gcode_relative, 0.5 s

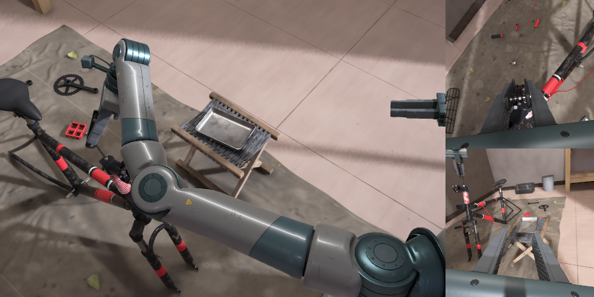R 649 -88 586, 33 91 -26, 85 -41 -33, 45. L 561 792 687, -18 52 -84, 98 0 -21, 28. Camera -166 537 1596, 58 -7 -81, -11 -99 1

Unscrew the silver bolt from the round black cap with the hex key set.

T1 G91 G1 X0.1 Y-0.1 Z0.0
T2 G91 G1 X3.6 Y0.1 Z4.1 A2.0 B2.3 C9.2 S0.0
